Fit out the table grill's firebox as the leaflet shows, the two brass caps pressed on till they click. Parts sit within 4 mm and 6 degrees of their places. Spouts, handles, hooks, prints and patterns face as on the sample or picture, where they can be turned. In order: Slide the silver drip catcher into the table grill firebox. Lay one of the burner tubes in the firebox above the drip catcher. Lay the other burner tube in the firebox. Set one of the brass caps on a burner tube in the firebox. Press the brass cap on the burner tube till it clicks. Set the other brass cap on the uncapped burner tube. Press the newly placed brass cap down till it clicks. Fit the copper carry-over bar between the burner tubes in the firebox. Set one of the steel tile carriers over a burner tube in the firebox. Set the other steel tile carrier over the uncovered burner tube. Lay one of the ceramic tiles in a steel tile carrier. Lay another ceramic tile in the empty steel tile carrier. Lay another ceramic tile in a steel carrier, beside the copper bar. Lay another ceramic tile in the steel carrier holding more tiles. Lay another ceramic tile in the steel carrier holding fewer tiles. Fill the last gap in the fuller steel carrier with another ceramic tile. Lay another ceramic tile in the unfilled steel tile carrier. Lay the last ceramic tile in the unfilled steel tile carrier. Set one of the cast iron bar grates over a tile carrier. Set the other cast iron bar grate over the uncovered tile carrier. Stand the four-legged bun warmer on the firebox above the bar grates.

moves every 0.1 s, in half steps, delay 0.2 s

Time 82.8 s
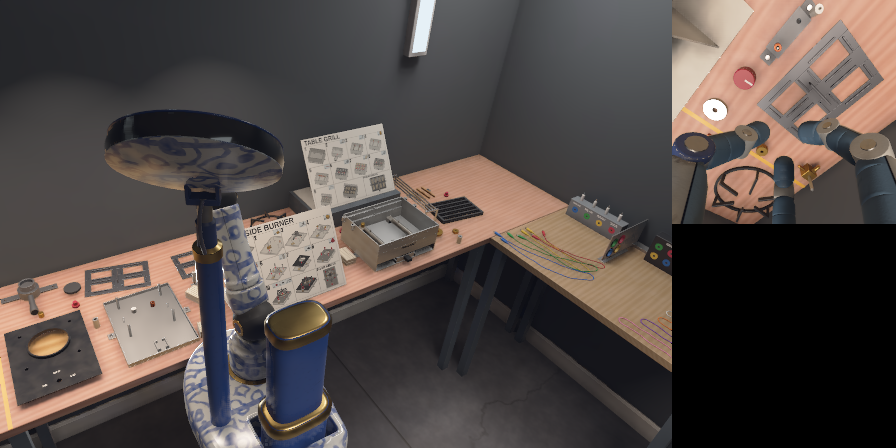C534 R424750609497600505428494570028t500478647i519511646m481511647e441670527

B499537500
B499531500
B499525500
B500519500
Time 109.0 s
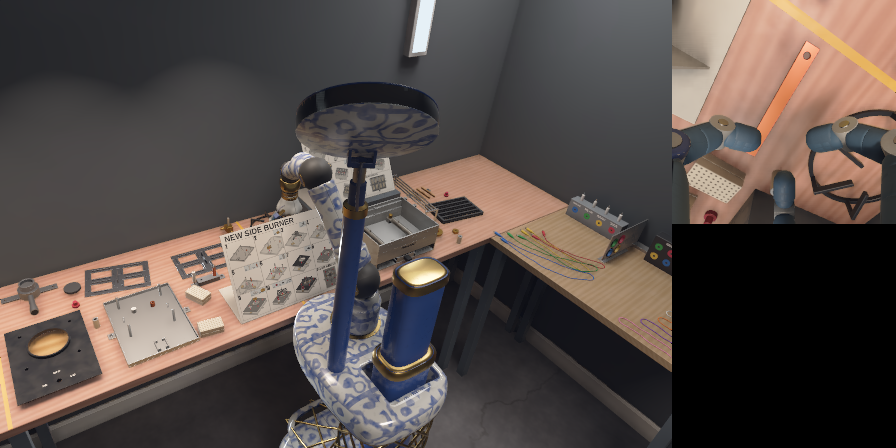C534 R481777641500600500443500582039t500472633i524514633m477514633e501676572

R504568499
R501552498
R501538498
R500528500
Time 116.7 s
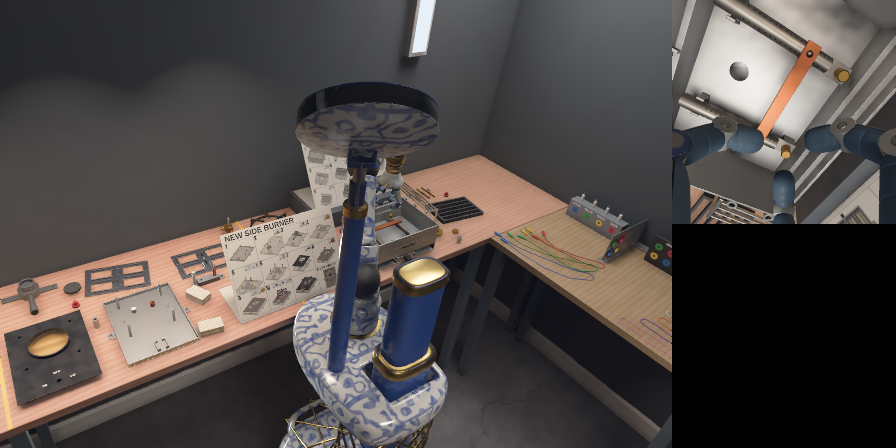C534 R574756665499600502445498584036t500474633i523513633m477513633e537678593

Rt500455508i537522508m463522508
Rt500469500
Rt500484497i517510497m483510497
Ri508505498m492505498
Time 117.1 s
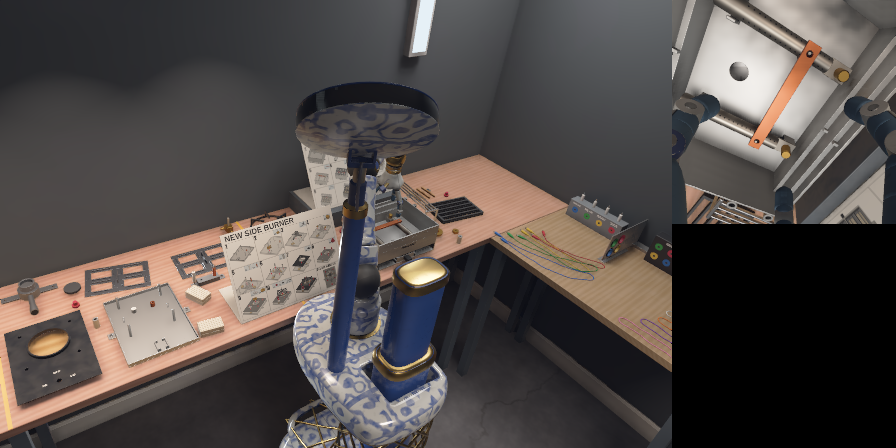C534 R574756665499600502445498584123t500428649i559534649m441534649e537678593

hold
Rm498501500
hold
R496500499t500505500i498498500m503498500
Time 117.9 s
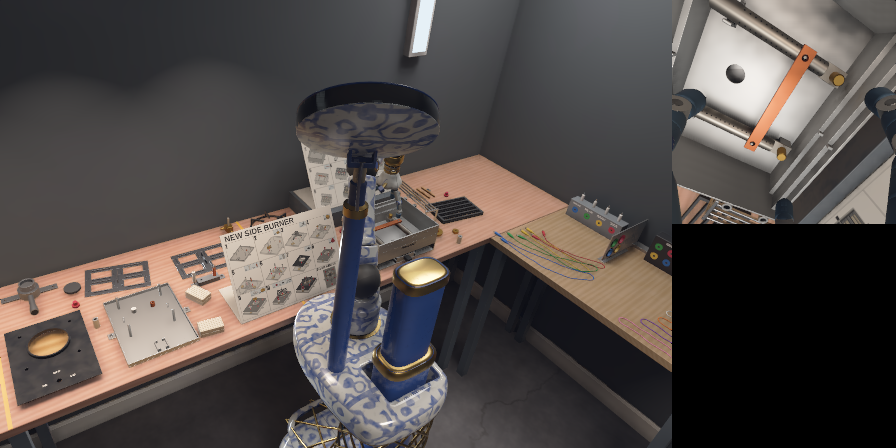C534 R571756665499600502443498582133t500427647i566538647m435538647e536678592

R396504490498472499500t500504500i490494500m510495500
R392502489498470499500t500504500i491494500m510495500
R392504489500472500500t500505500i491494500m510495500
R392504489500472500500t500507500i490494500m510494500
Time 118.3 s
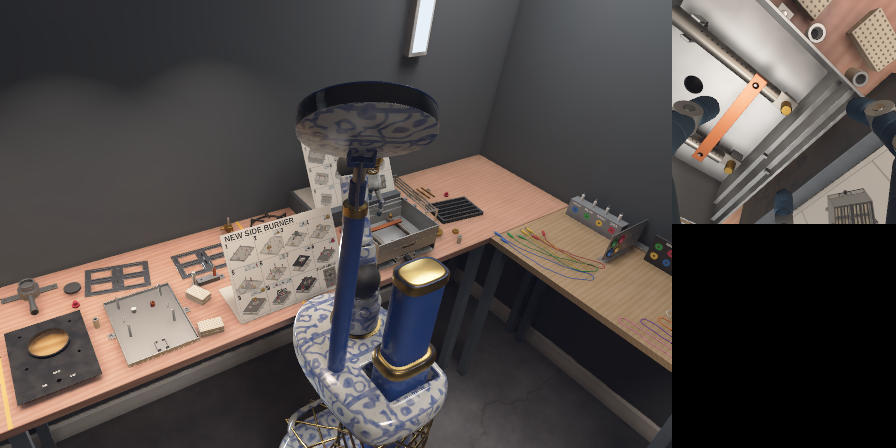C534 R550757663500600501429499570109t500435647i553531647m447531647e529675587

R393504487500470500500t500508500i490495500m510494500
R390504488500470500500t500509500i490494500m510494500
R391504484499472502500t500509500i490494500m510494500
R392506482499472502500t500508500i490494500m510494500
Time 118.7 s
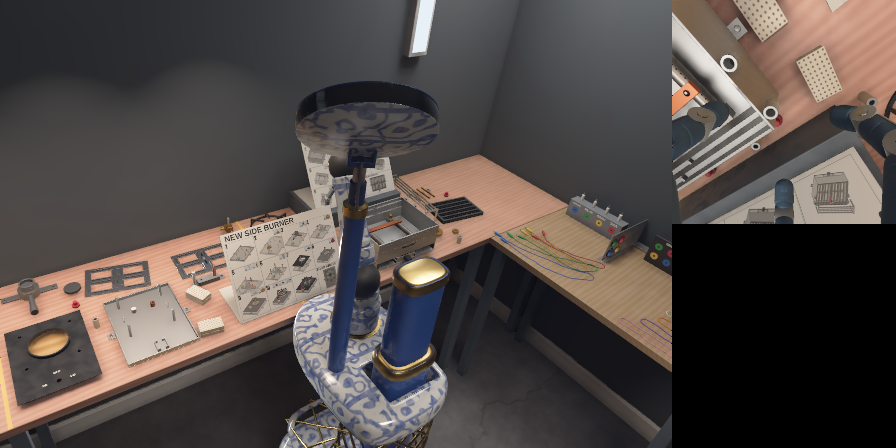C534 R527758661500600502415499553086t500444647i542524647m459524647e522672582

R393508479500472500500t500509500i489494500m511494500
R394508477500472500500t500512500i489494500m511494500e462508487
R395508473500472500500t500512500i489494500m511493500
R396508471500472500500t500512500i489493500m511493500
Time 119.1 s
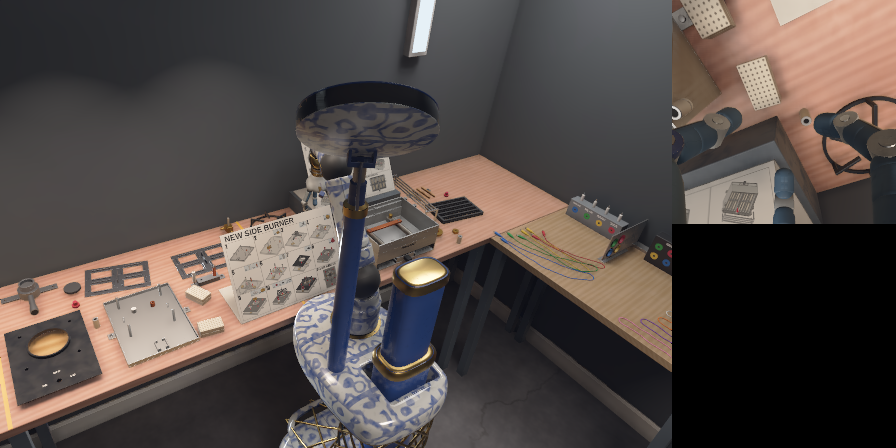C534 R503759656500600501406500533059t500455647i530517647m471517647e516673579

R396510469499472502500t500512500i489494500m510494500
R396512465497472501500t500512500i494497499m506497499
R396512463500472500500t500512500i496498499m504498499
R400512460500474500500t500503499i495497498m505497498
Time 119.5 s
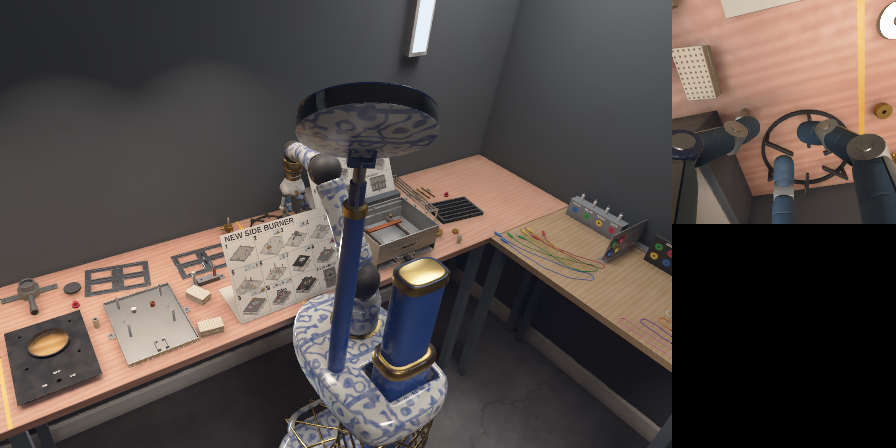C534 R480761650500600501401500513030t500471647i517510647m483510647e508675576

R400512458499474502500t500510495i484491492m516491492
R401512456499474502500t500505500i500500501m500500501
R402514454499474502500t500507498i495497497m505497497
R402514454499474502500t500513495i487492491m513492491e455524489
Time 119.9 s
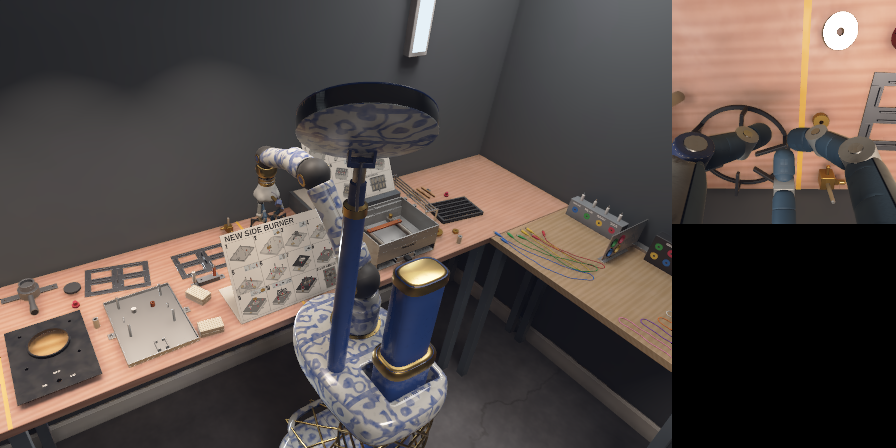C534 R458764641500600500400500493007t500482644i507504643m493504643e500678574

R403514455500474500500t500499501i505503502m495503502
R402514454500474500500
R403514457499474502500
R403514455499474502500
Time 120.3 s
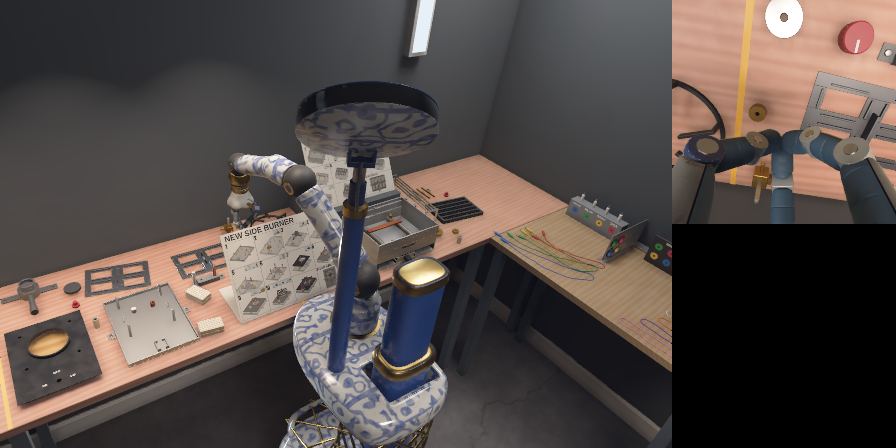C534 R436767631500600500404500473005t500487644i508504644m492504644e490683573

R407514456499476502500
R416512461500478500500
R434510469500482500500
R456506481501488503500
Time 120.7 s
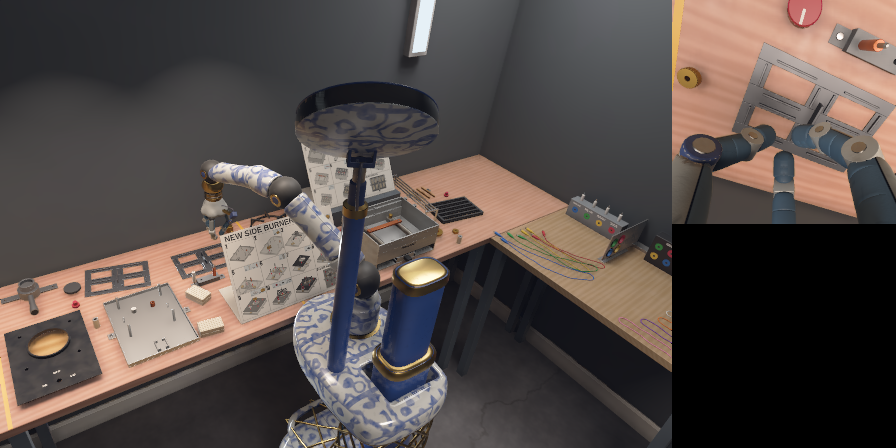C534 R415770621500600500411500455017t500483646i514508646m486508646e480693572

R478502490
hold
hold
hold
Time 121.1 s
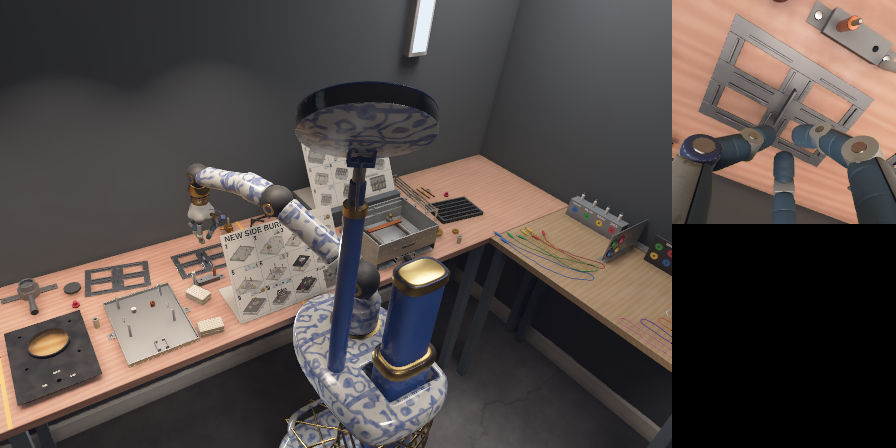C534 R407772618500600500414500448017t500483646i514508646m486508646e474701572

hold
R497516501
R496534501
R494552500498500499500
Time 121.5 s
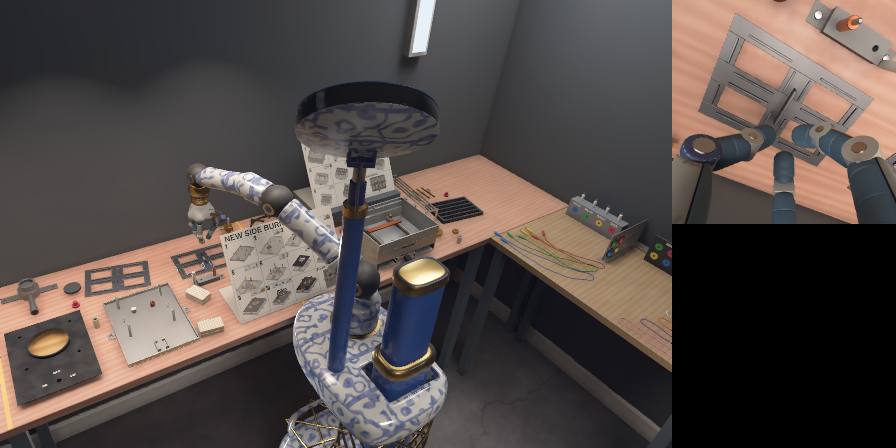C534 R407772618500600500414500449017t500483646i514508646m486508646e475701572

R494562500
R496564501
R498554499
R498542499
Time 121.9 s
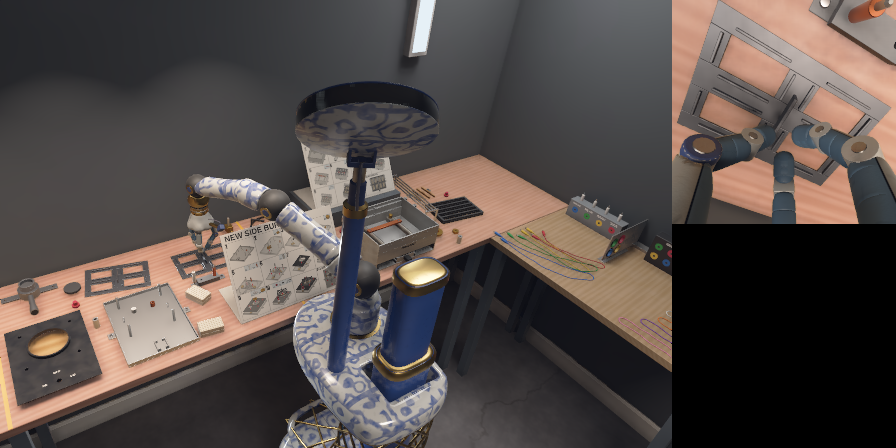C534 R406784618500600499414500449017t500483646i514508646m486508646e472706573

R498530499
R500518500
hold
hold
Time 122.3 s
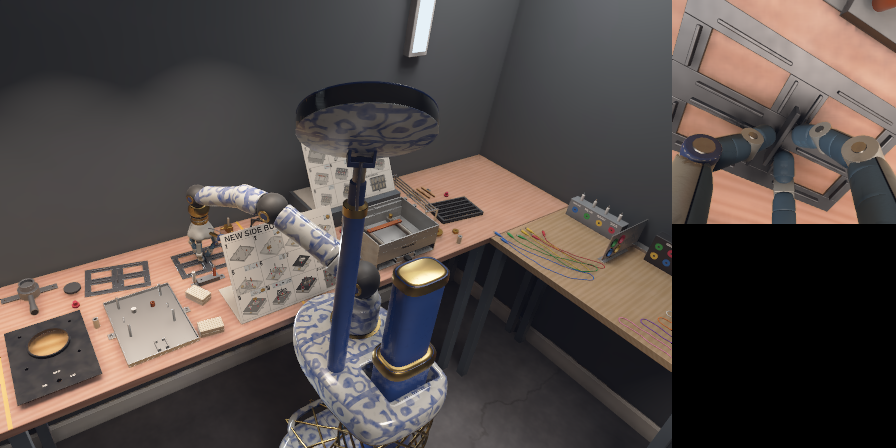C534 R405792618500600499414500449017t500483646i514508646m486508646e471709574

hold
Rt500504500i496498500m504498500
hold
Rt500504500i496498500m504498500
Rt500504500i496497500m504497500
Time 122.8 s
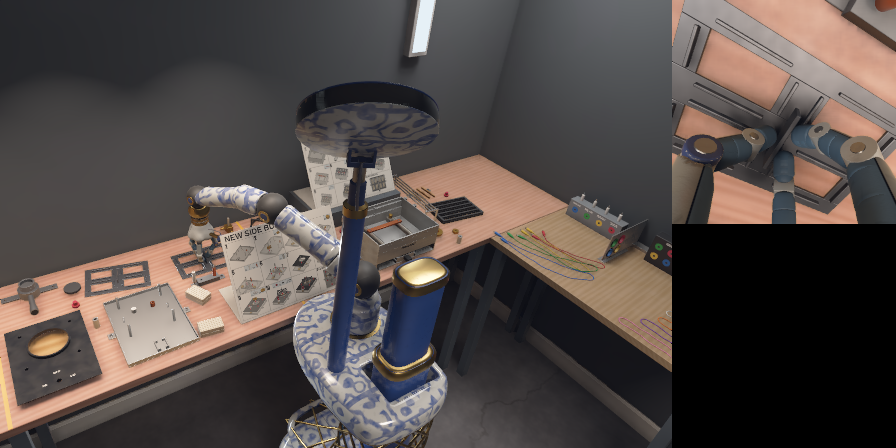C534 R405793618500600499414500449013t500485646i513507647m487507647e471709574

Rt500504500i496497500m504497500
Rt500499500i496497500m505497500
Ri500500499m505497500
Rt500504499i496498498m504498498
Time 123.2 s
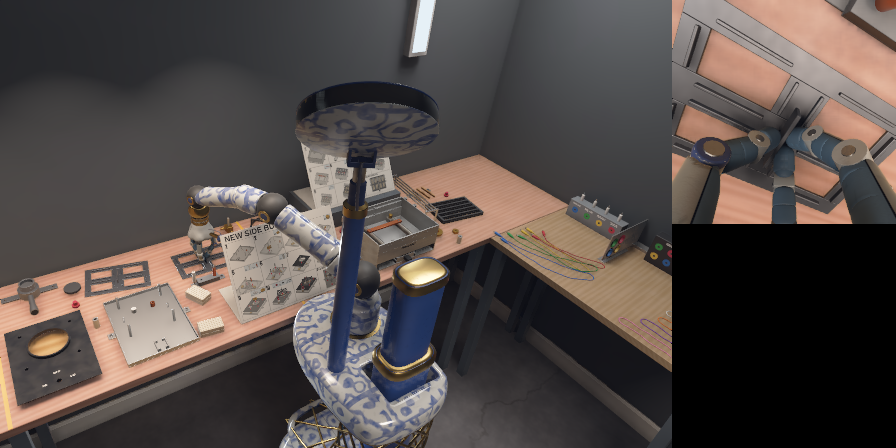C534 R405792618500600500414500449006t500488647i509505647m491505647e471709574

Rt500509497i491495495m508495494
Rt500513495i487492492m512493491
Rt500512494i487492491m513491490
Ri487491491m513491491
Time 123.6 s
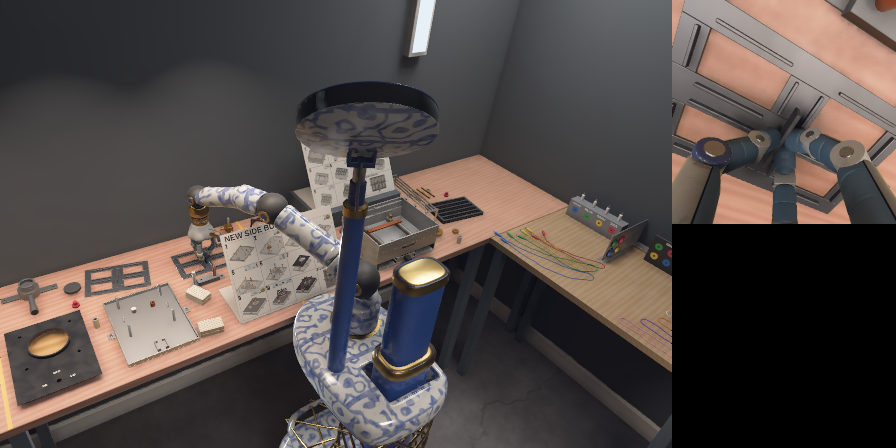C534 R405793618500600499414500449003t500488647i507505646m494505647e471709574

R501488498
R503466497
R505440497
R508416496
R510400495
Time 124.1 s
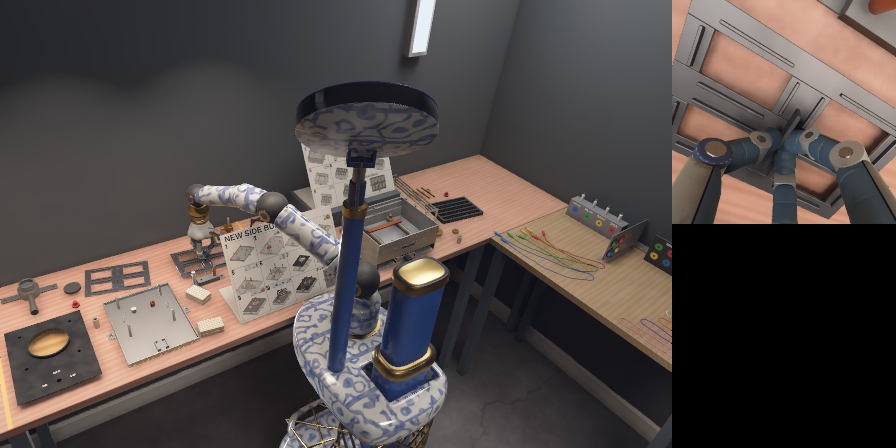C534 R406790617500600499414500449001t500489647i506504646m494504646e472708573

R512394496
R519396500501502498500e516468489
R533400507501506498500e522462491
R553412518500510500500e535452495
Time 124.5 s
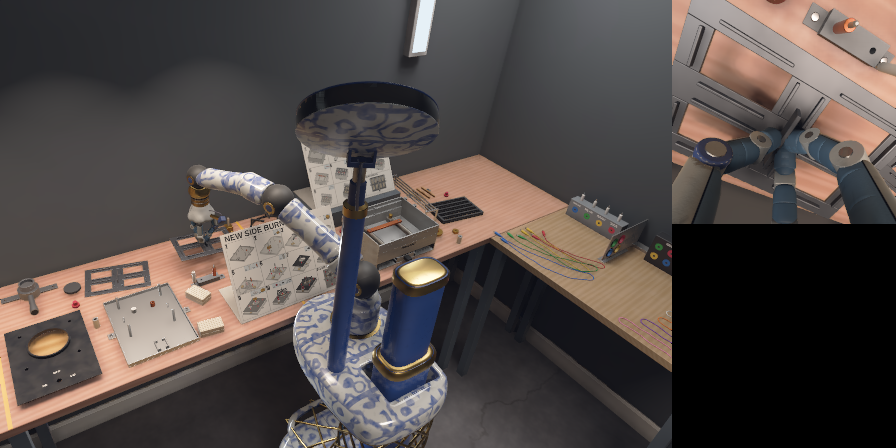C534 R407772617500600500414499449001t500489647i506504646m494504646e476700572

R574432531500516500500
R588454538498520499500
R593470542498522499500
R595480545501522498500
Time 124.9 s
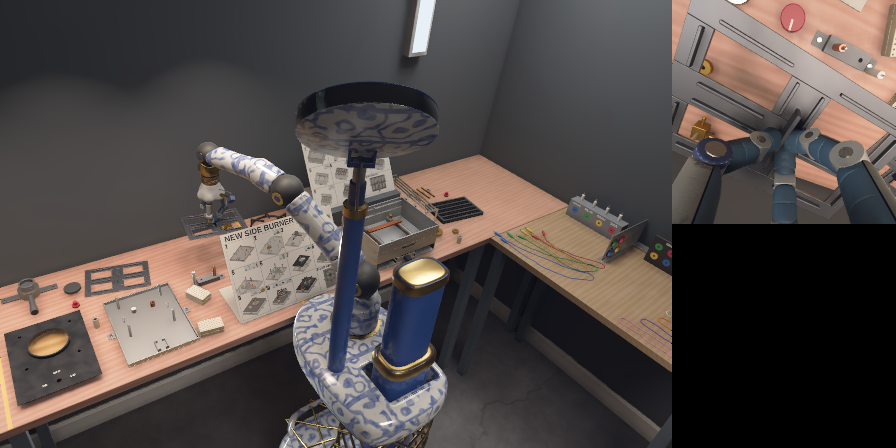C534 R416752619499600500411500454001t500489647i506504646m494504646e483689570

R597482545501524498500
R598482546501524498500
R598482548501524498500
R596482547501524498500
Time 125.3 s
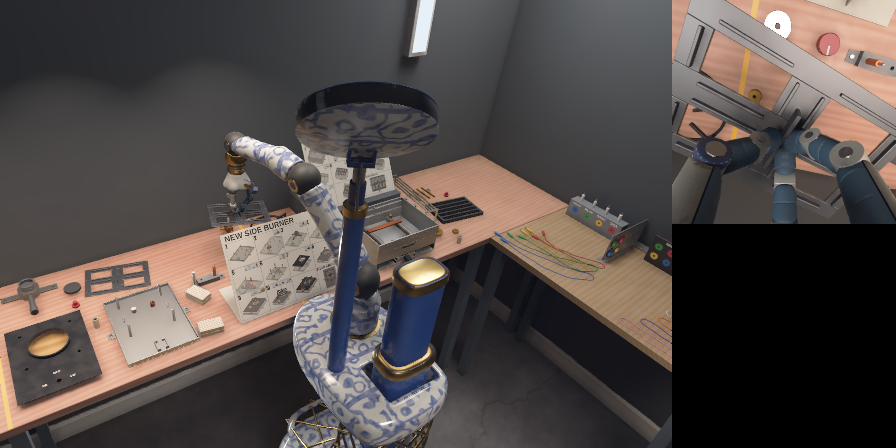C534 R439746630499600500404499471001t500489647i506504646m494504646e495679570

R595482545500522500500
R597482543500522500500
R597484543499524497500e528490505
R598488542499524497500e523492506
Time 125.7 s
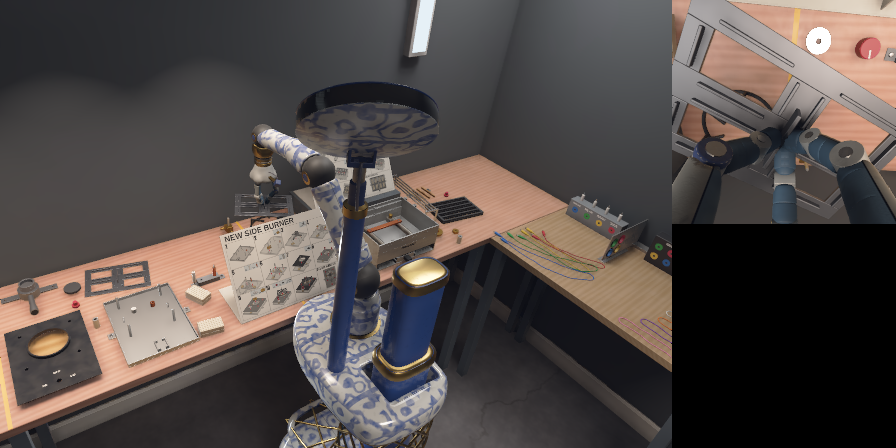C534 R458743639500600500401500487001t500489647i506504646m494504646e505674571

R599492538500524500500
R602492537500524500500
R602496535501524498500
R601500532501524498500
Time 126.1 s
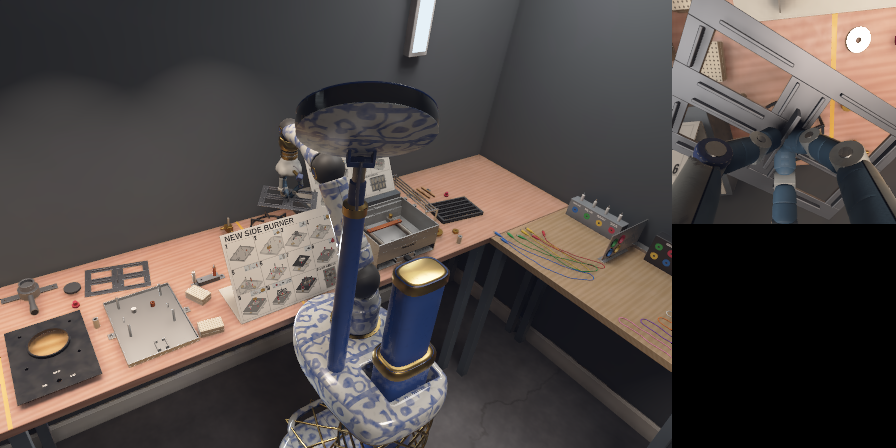C534 R482740649499600500400499507001t500489647i506504646m494504646e511671573

R604502529501526498500
R606506525501526498500
R604510523500526500500
R605512521500524500500
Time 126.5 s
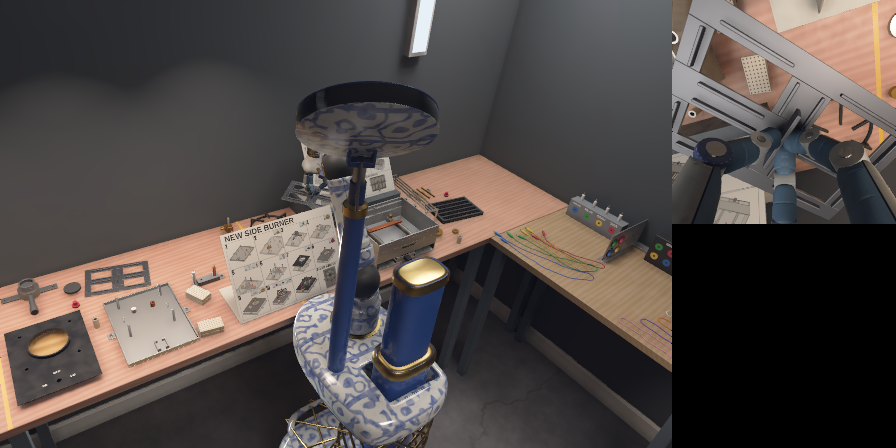C534 R504740656500600500403500525001t500489647i506504646m494504646e518670576

R604514518501524498500
R604518516501526498500
R603520514500526500500
R605520514500526500500e520514528
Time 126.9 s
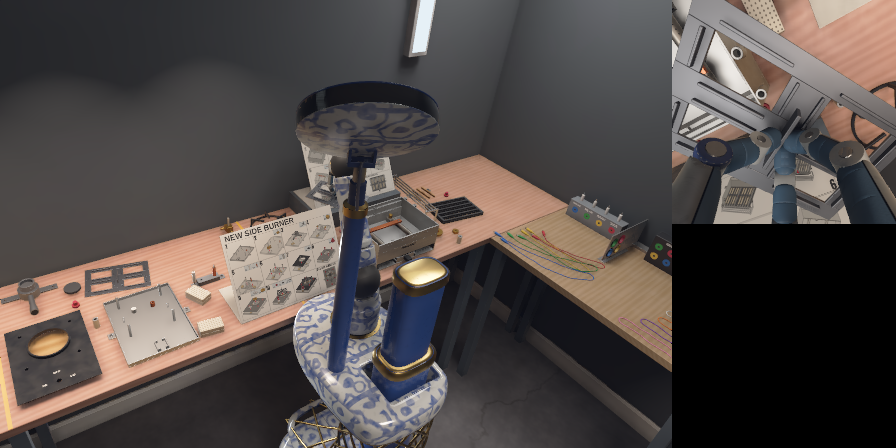C534 R527743661500600500410500543001t500489647i506504646m494504646e524671579

R605520514501524498500
R604522512501524498500
R604522512501526498500
R604520512501526498500
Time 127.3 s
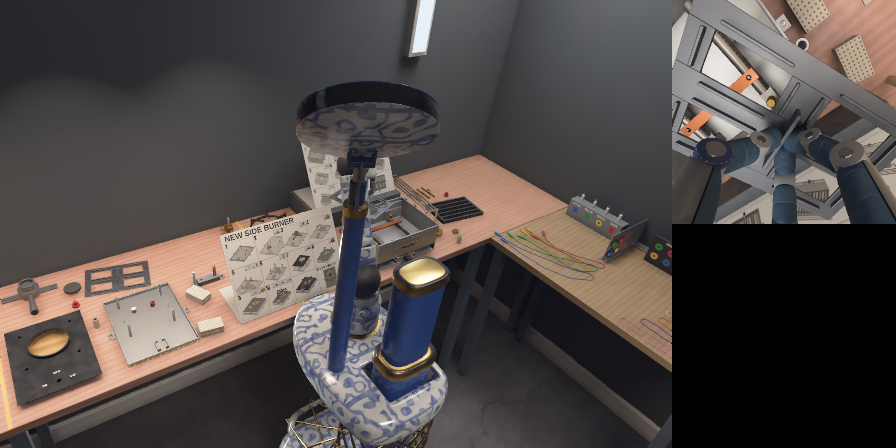C534 R550747664500600500420500560001t500489647i506504646m494504646e529674586

R603522514500524500500
R601522513500524500500
R597520512501524498500
R580516508503520499500
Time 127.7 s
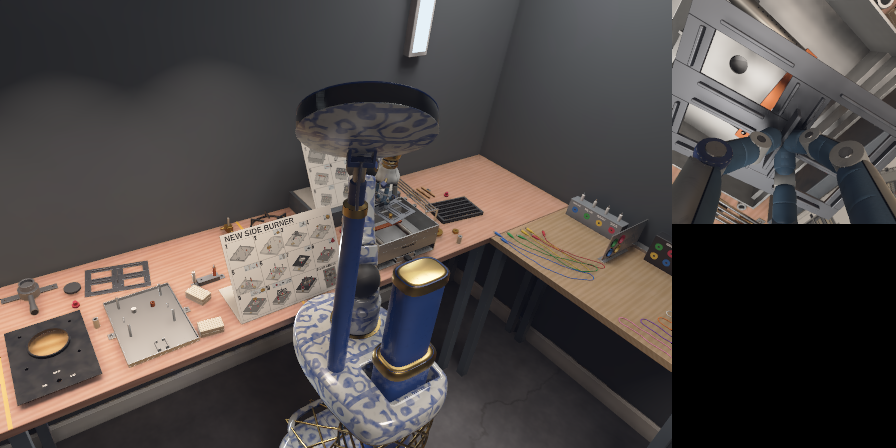C534 R570752666500600500431500572001t500489647i506504646m494504646e538679594

R557510507503514499500
R535504503501508498500
R515502501500504500500
hold
